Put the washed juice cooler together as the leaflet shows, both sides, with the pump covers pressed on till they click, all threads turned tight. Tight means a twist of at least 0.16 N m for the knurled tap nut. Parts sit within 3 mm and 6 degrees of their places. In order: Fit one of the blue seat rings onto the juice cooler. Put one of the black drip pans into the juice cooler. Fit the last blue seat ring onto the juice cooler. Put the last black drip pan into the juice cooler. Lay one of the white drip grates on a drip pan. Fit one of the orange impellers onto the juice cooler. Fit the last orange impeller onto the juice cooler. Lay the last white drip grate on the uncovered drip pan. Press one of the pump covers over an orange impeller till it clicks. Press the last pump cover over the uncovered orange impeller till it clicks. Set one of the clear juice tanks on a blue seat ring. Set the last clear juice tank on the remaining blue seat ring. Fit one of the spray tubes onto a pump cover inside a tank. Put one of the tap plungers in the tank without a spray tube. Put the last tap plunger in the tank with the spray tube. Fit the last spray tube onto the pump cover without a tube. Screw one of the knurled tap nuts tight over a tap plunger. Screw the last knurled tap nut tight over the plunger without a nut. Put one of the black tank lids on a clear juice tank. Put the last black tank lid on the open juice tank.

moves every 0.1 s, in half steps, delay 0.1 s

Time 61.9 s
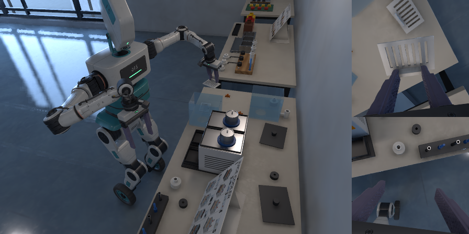C539 R447696452511599490437500422099e371653439 L546725620519596519430500571043e497660673

L442472416501528502500e531478463
L440482415499528502500e532478458
L440486413498528501500
L441488410498528501500
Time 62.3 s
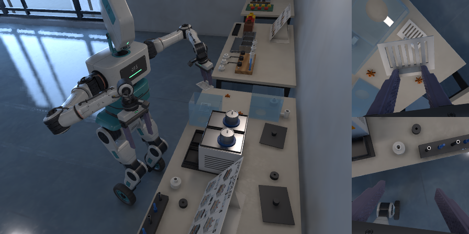C539 R447696452511599490437500422099e371653439 L534718601522596515446499584043e504655664

L444492407499526502500
L450496404499526502500e539472419
L457498402498528501500e534472408
L465502400500528500500e531480405
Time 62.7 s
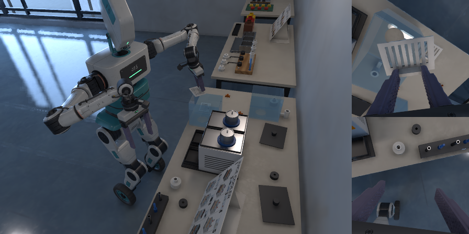C539 R447696452511599490437500422099e371653439 L522716580524596510465499594043e513649648

L470508396499528502500e524486403
L478512394499528502500
L484514393498528501500
L488518392498528499500
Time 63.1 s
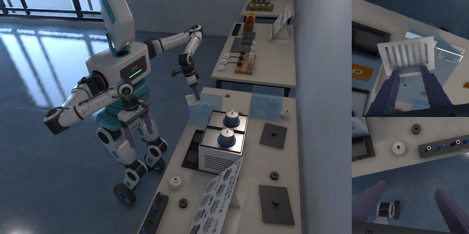C539 R447696452511599490437500422099e371653439 L515717558525597505486498599043e518646626

L488520393498528499500
L491524395498528501500
L493530396498528501500e491516418
L496538400498528499500e486518423
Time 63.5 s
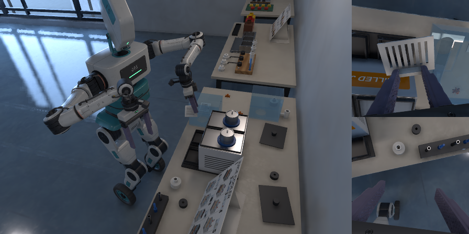C539 R447696452511599490437500422099e371653439 L512722534525597500507498600043e519648605

L499544401498528499500e482526426
L501552404498524499500e479534429
L503558410498518499500e476540432
L504562414498510499500e469544430
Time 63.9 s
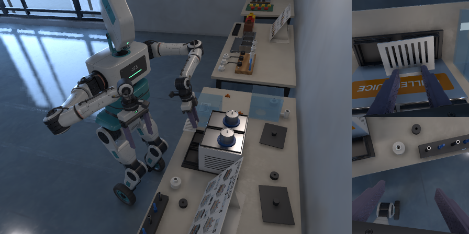C539 R447696452511599490437500422099e371653439 L511732512525597495527498596043e514654587

L507566417e463546429
L508566419e455550433
L507562426e450548437
L508552450e462540458
